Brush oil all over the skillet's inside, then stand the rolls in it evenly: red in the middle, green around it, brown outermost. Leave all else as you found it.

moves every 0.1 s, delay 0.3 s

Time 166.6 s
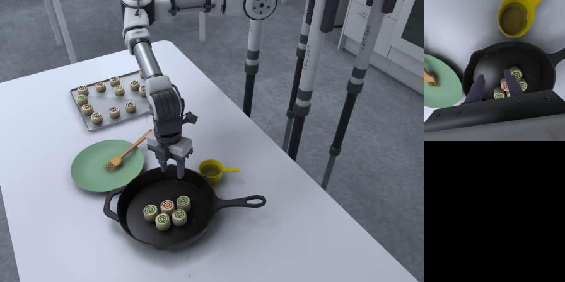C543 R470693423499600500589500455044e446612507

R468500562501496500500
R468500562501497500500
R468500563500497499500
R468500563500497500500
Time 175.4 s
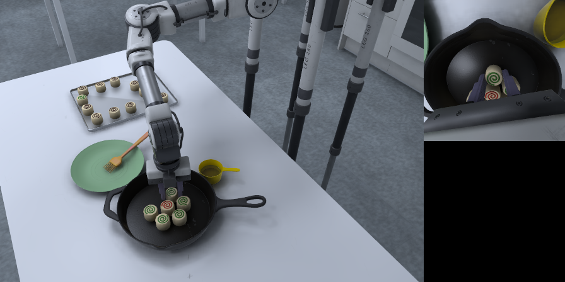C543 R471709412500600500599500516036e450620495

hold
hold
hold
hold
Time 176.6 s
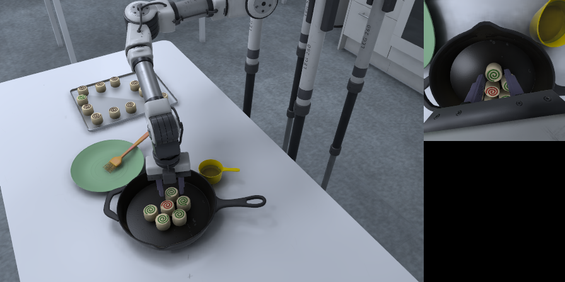C543 R471703412500600500599500516044e449617496

R457499553501496500500
R458500553500495500500
R457501552500495500500
R457501552500495500500
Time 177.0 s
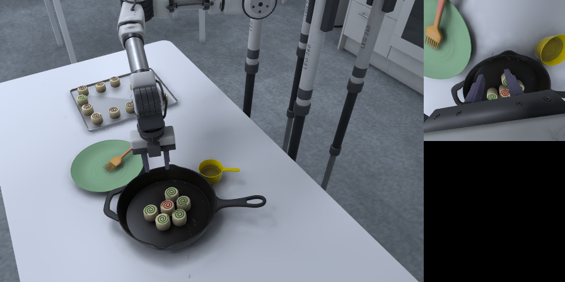C543 R459693427500600499598500520044e444611513

R457500552501496500500
R457500553500496500500
R457500552500495500500
R457501552500495500500
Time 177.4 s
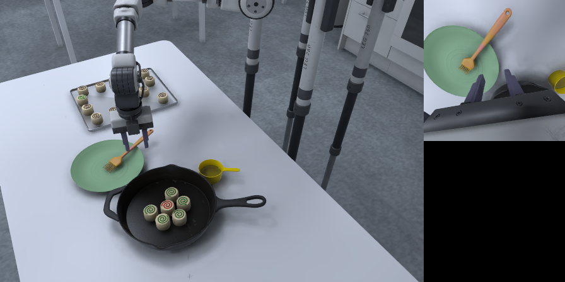C543 R442694448500600499596500527044e443609535

R458500552500495500500
R458500553500496500500
R457500553500496500500
R457501552501496500500
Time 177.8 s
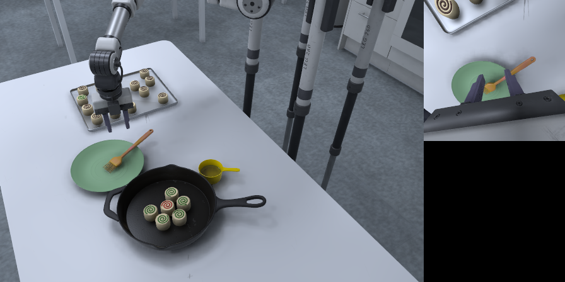C543 R424694469500600499594500533044e446608553

R457501552501495500500
R458500552500495501500
R458500552500495501500
R457499552500495501500
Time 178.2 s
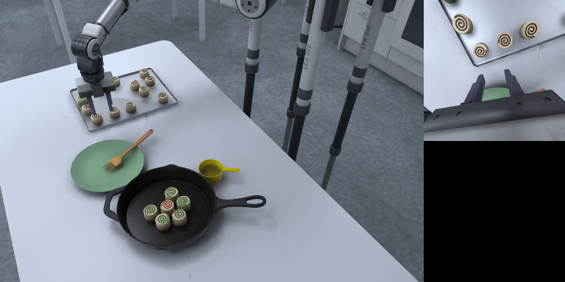C543 R407694490500600500592500539044e451608565

R460505548500496500500
R466514541500497500500
R477519528500497500500
R488515513
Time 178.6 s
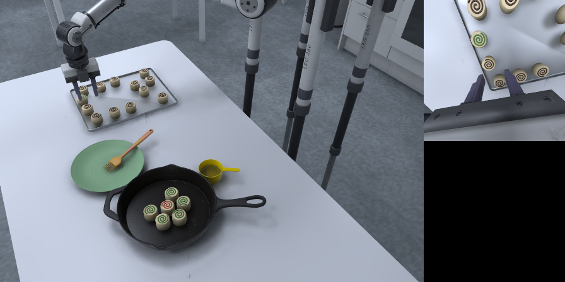C543 R390694511500600500589500545044e453610571

R497508503
R500503499
hold
hold
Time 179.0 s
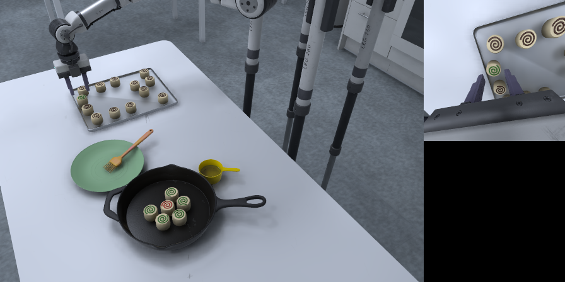C543 R379700524501600499587500549044e453616570

hold
R499510502
R498519504
R499522503
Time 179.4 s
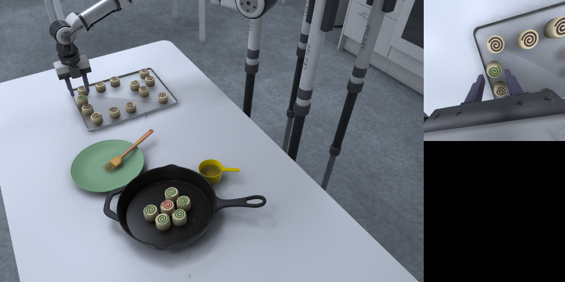C543 R379700524500600500587500549044e453616570

R499516501
R500509500
hold
hold
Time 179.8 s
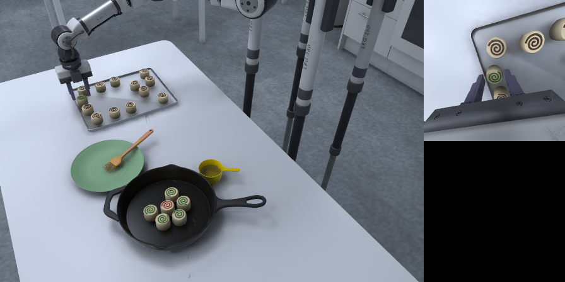C543 R379706525500600500587500548044e453619570

hold
R500500500500500501492
hold
R500500500
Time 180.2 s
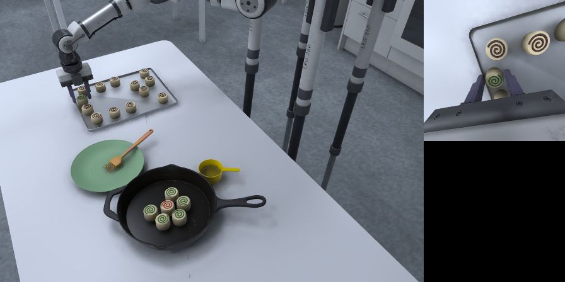C543 R379709525500600500587500549044e453621569

hold
hold
hold
hold
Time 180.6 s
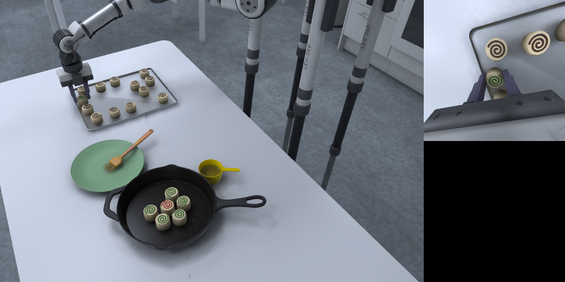C543 R379709525499600500587501549037e453620569

hold
hold
hold
R500499500
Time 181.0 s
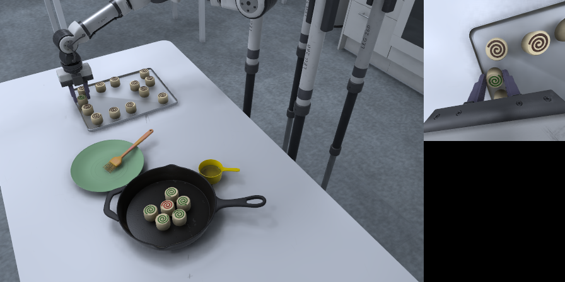C543 R379709525500600500587501549036e453620569

R500498500
R500493500
R500486500
R503472496
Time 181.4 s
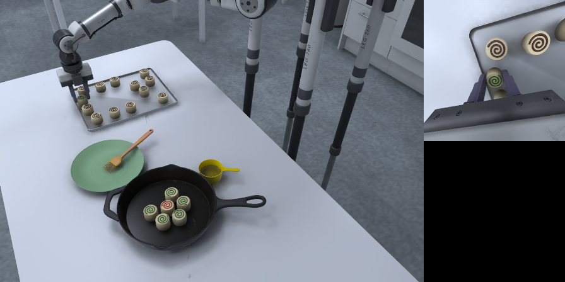C543 R379709525500600500587501549036e453620569

R507455490
R517454476500498500500
R529471459500496499500
R538491446500495499500
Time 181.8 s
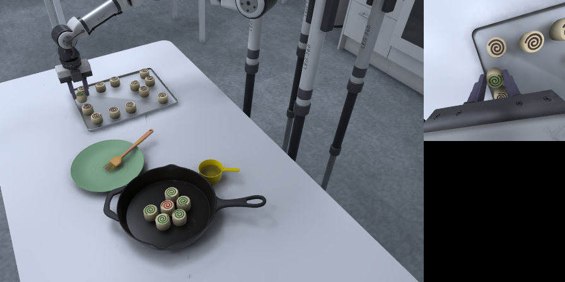C543 R379703524499600500587501549036e453617571

R539499442501495499500
R540500442500495500500
R540500442500494500500
R540500442500494500500
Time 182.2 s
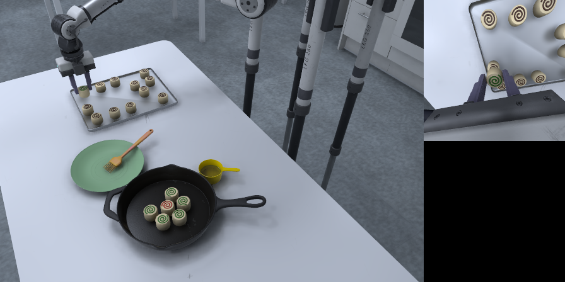C543 R389690510500600500585500552036e453608571

R540499442500495499500e489503472
R540499442500495499500e489503468
R540500442500495500500
R540500442500495500500
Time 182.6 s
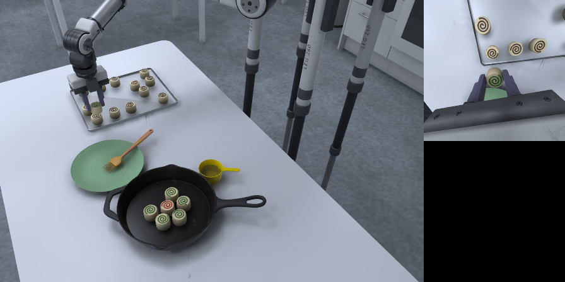C543 R405690486499600500581500559036e450606562

R541500442500495500500
R540499442499494500500
R540499442499494500500
R540499442500495499500
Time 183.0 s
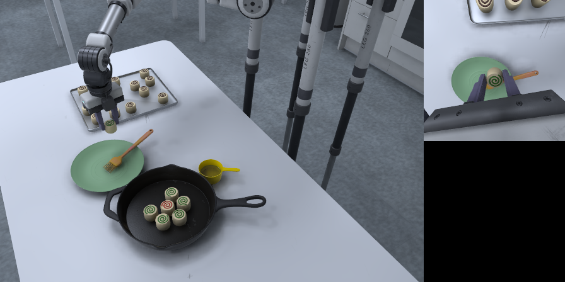C543 R422690463499600500577500564036e445607547

R540500442500495499500
R540500442500495500500
R540499443499495500500
R537504447499495500500
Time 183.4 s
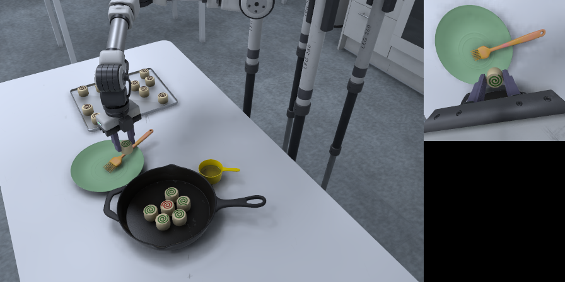C543 R438690439500600500571500570036e443608527

R531515455500496500500
R521520469500497500500
R510516485
R502508497
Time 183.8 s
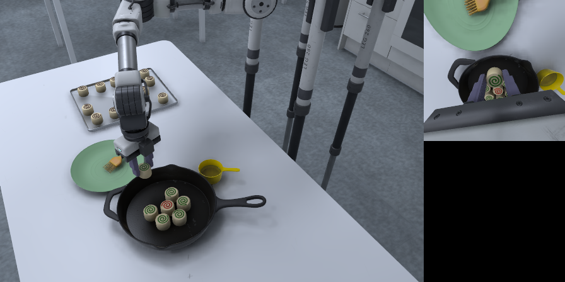C543 R454690417500600500566500575036e446610505

hold
hold
hold
R498509501
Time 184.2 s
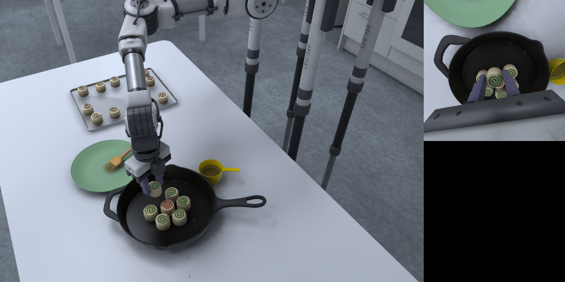C543 R460696408500600500564500577036e449614496

R496519503
R497526503
R498525501
R500520500
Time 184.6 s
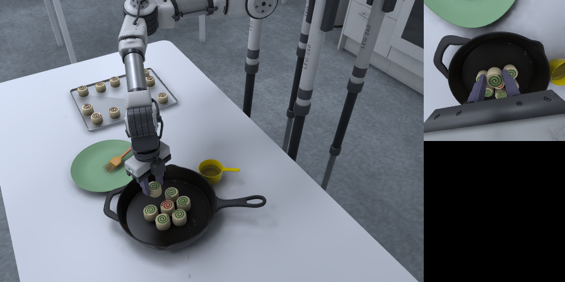C543 R459697409500600500564500577036e449615496

R500514500
R500507500
hold
hold
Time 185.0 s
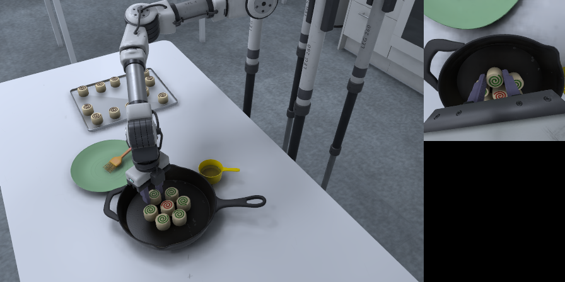C543 R459707409500600500564500577036e450620495

R500501500500500500507
hold
hold
hold
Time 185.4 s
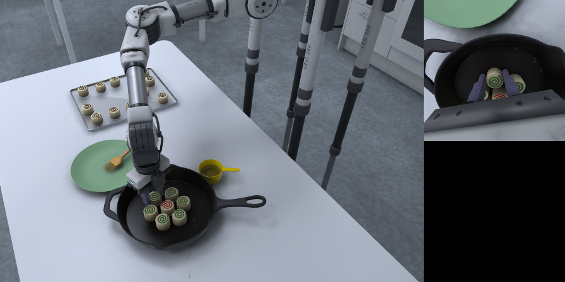C543 R459709409500600500564500577036e450621495

hold
hold
hold
hold
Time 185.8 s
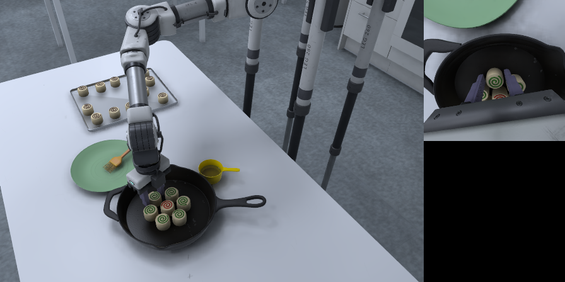C543 R459709409500600500564500577043e450621495

hold
hold
R500499500
R500498500
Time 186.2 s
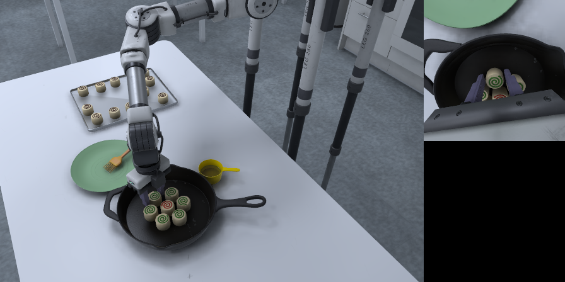C543 R459709409500600500564500577043e450621495

R500493500
R500475501
R497458505
R485460522
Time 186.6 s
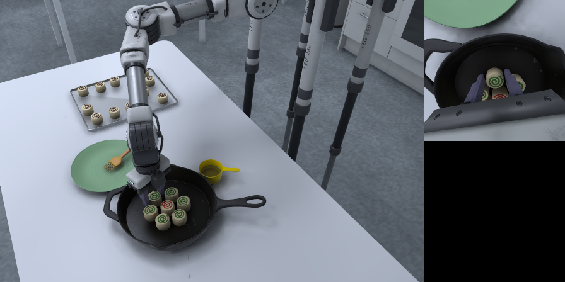C543 R459709409500600500564500577043e450621495

R472476541500499500500
R464491553500498500500
R462498556
R462500557501498500500
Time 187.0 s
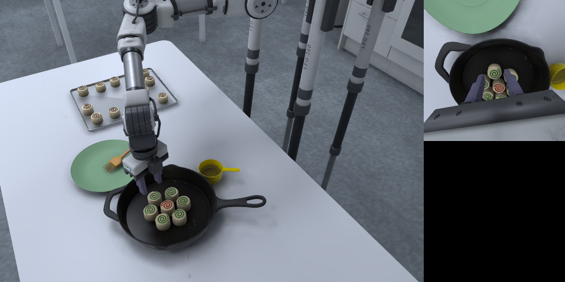C543 R457696412500600500564500577043e448613500

R461500557
R461500557500498500500
R461501557
R462501557500498500500e505502548
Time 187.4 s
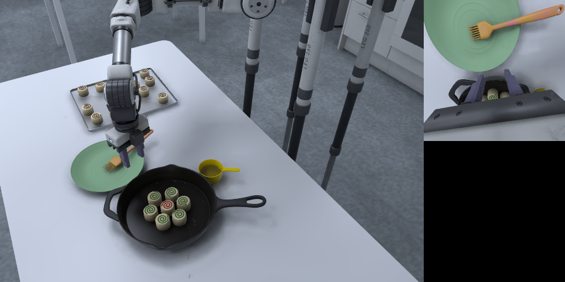C543 R442694434500600500562501578043e443610522

R462500557
R462500557500499500500
R461500557500499500500
R461500557501498500500
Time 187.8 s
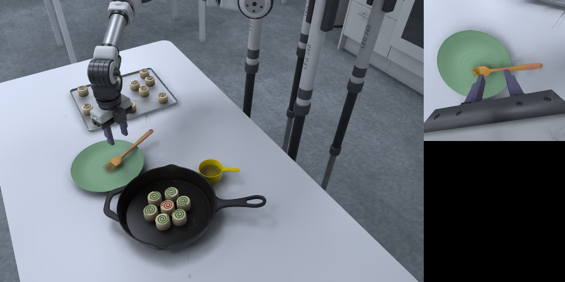C543 R426694458500600499560501580043e444609543

R462502556501498500500
R467510549
R473518540500499500500
R484518523
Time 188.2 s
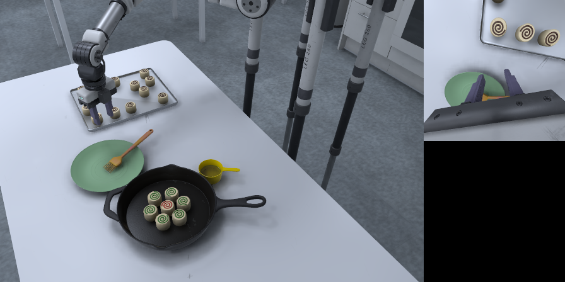C543 R410694481500600500559500581043e448609559

R494511508
R500505500
hold
hold
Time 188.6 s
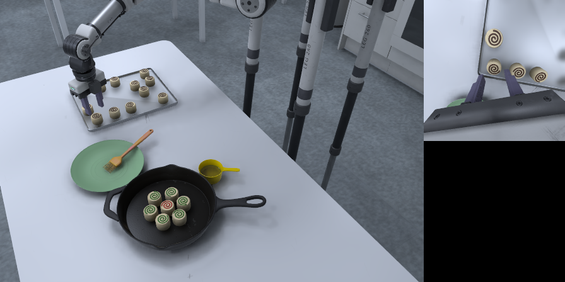C543 R399699497500600500557500582043e451612566

hold
R517487509500498501503
R535476519500495501500
R550479529500493500500
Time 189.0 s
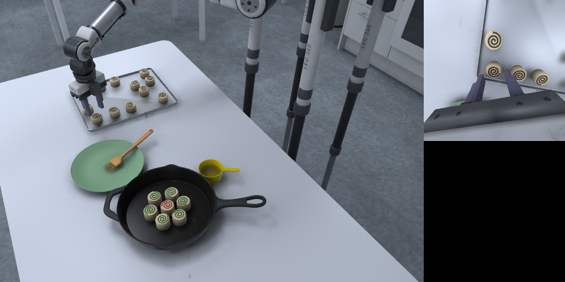C543 R399700497500600500557500582043e451613566

R557492532500492499500
R561500534500492499500
R562501535500492500500
R562501535501491500500
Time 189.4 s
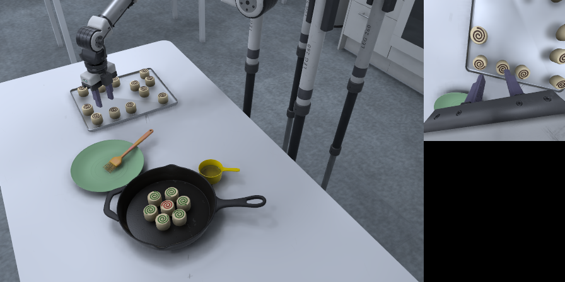C543 R411694503499600500553501585044e457606577

R561503534501491499500
R554511530500493499500
R544519524500494499500e529505524
R526518514
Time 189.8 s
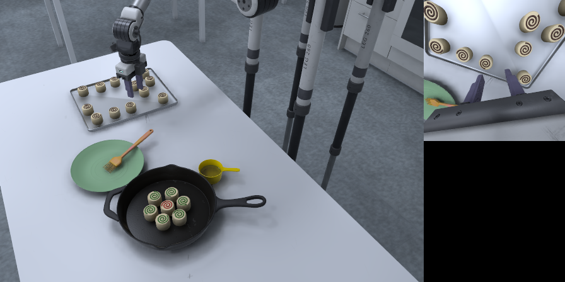C543 R435694517499600500542501591046e471600593

R510512505
R501505501
hold
hold
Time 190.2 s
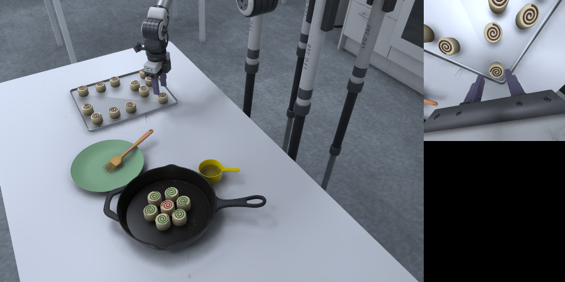C543 R453699527499600500534500594046e483600603

hold
R485487492
R469476483
R453479474
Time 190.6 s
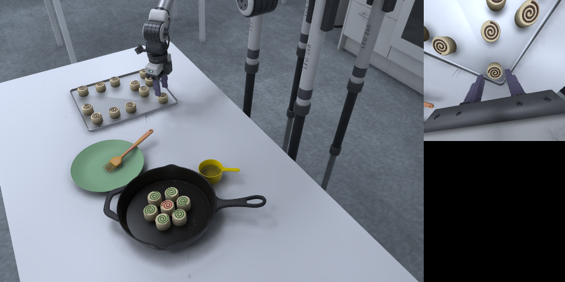C543 R453700527500600500534500594046e483601603

R448493471
R451508473
R461518478
R477518488
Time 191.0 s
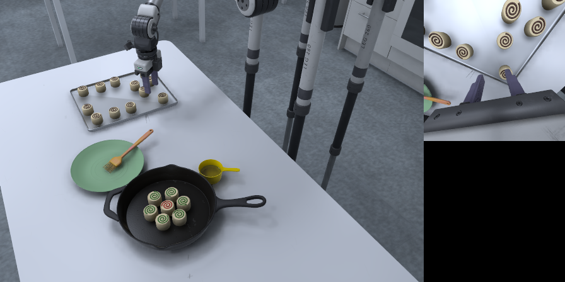C543 R443694521500600500534500594046e476599597

R491512495
hold
hold
hold
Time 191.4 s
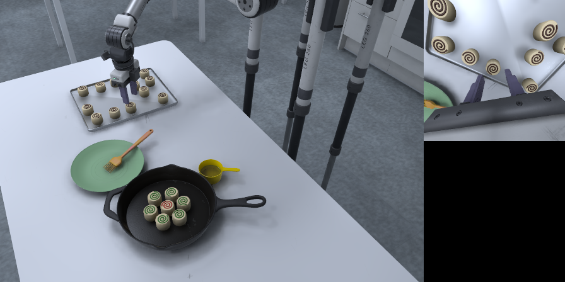C543 R427699512500600500534499594046e464605587

hold
R486487513499505500500
R471477527499510500500
R458479539500515500500
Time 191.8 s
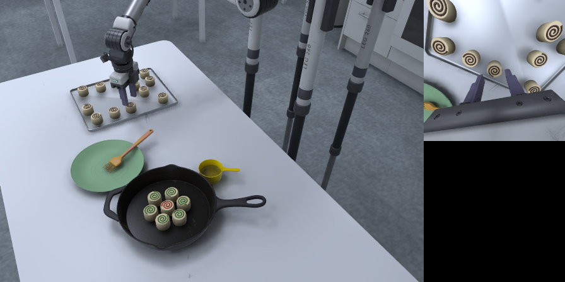C543 R426700512500600500534500594046e464605587

R453492543500517500500
R449499546500518500500
R450502546500518500500
R455509541500516500500
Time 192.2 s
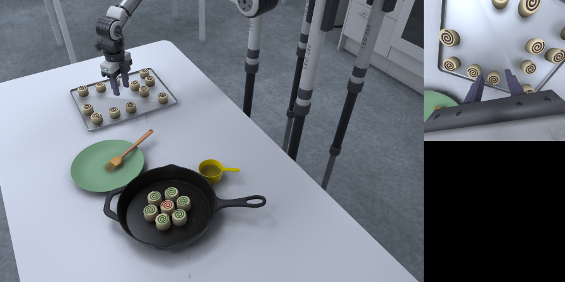C543 R417694521500600500545500589046e467603590

R464518532500513501500
R479519518500508501500
R492512507
R499505500
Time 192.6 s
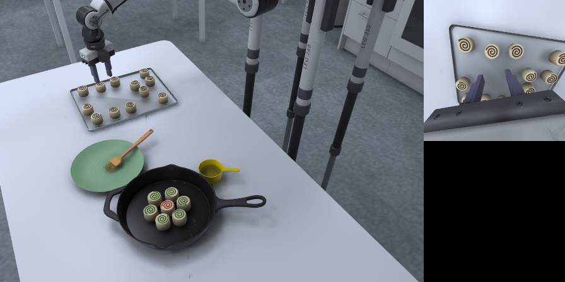C543 R397695539501600500566500575046e467606590

hold
hold
hold
hold
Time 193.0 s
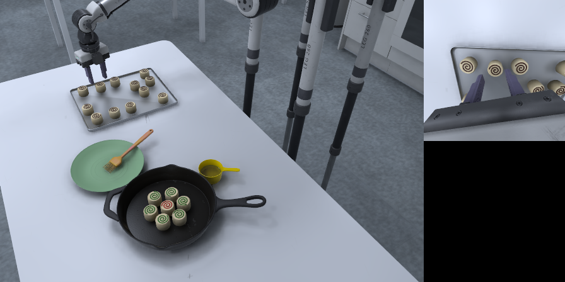C543 R391700544500600499571500571046e465611588

R501510502
R501519503
R501522502
R500516501
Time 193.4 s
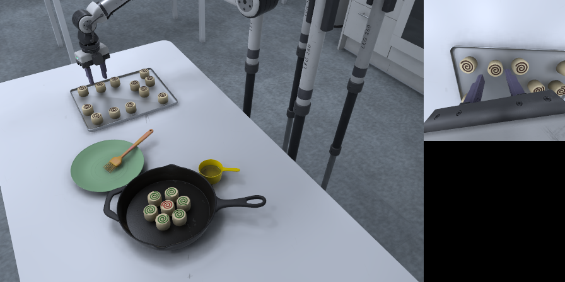C543 R391700544500600500571501571046e465611588

R500510500
hold
hold
hold
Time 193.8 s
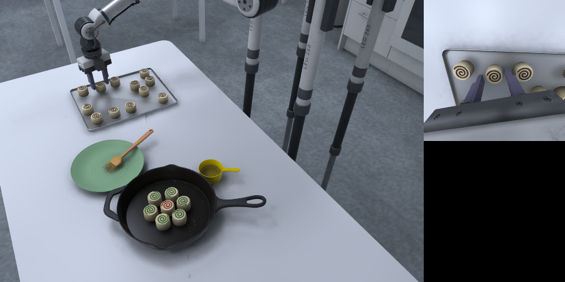C543 R392708545500600500571500571046e465615588

hold
R500499500500500500490
hold
R500500500
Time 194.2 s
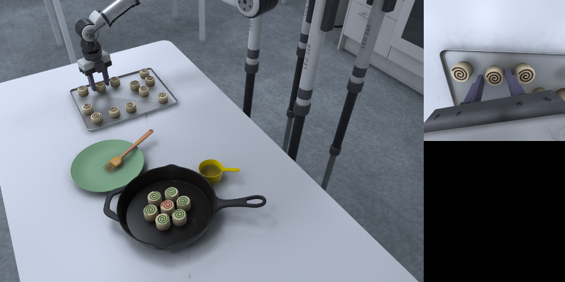C543 R392709545500600500571501571046e464615587

hold
hold
hold
hold
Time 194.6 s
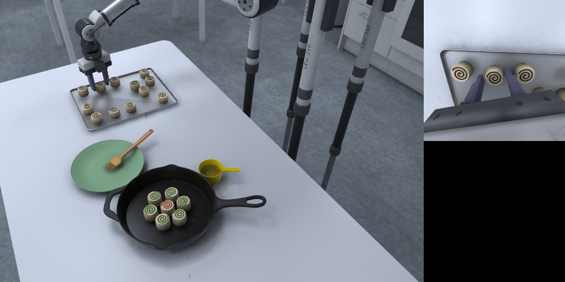C543 R392708545500600500571501571042e465615588

hold
hold
hold
hold
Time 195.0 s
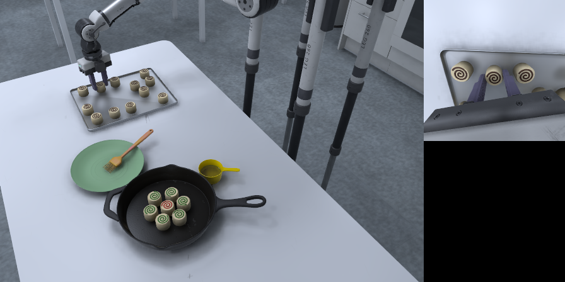C543 R392709545500600500571501571036e465615588

hold
R500500500
R500499500
R500496500
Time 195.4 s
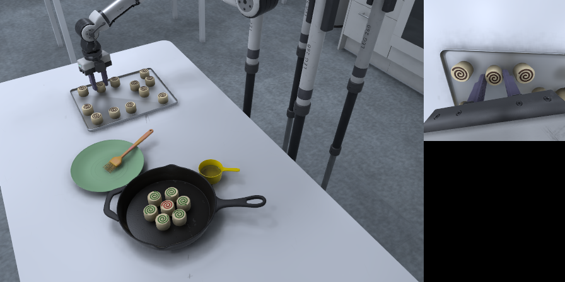C543 R392709545500600500571501571036e464615588

R500489500
R501480499
R503463492500499500500
R507452482500497500500
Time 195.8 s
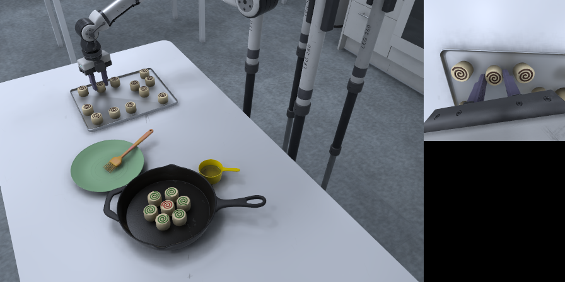C543 R392708545500600500571500571036e465615588

R514462463500493500500e497480495
R521482447501490499500
R524497436501488499500
R524499434500488500500
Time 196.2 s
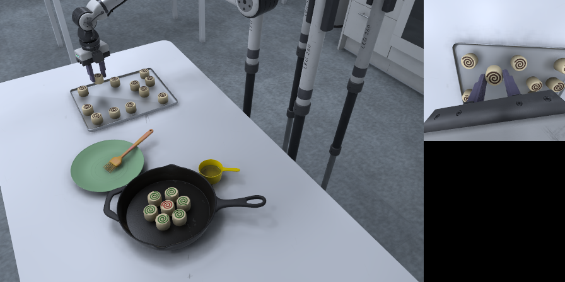C543 R393695542499600500570501572036e466607589

R525500434499488500500
R525499435500488500500
R525500435500488499500
R524500435500488500500
